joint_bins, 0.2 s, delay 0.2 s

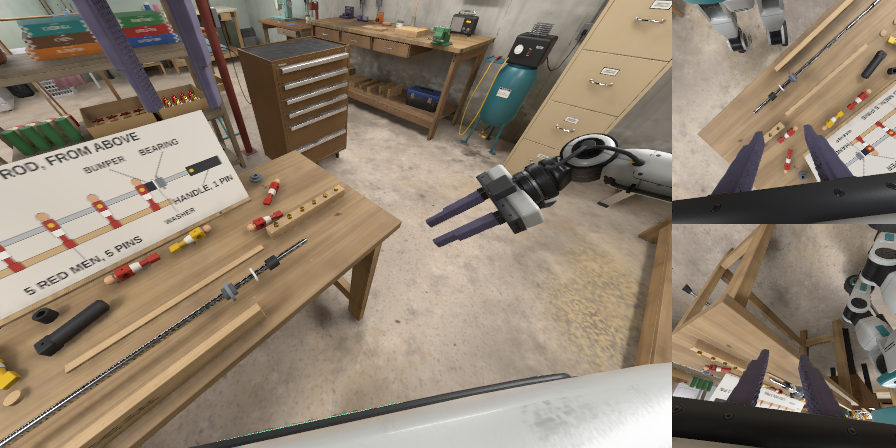R joints 97 81 -108 101 -46 62 101, 426 -285 957, 10 70 -70, -99 14 0, 46. L joints 142 16 -121 68 -41 99 -138, 472 126 1239, 0 0 -100, 0 100 0, 60. Torso joints 376. Base. Head -9 49. Camera 148 -13 1343, 65 -10 -75, -16 -99 0

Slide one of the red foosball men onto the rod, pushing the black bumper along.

128 129 128 129 128 128 128 91 129 129 128 129 128 128 129 120 128 137 128 133 128 128
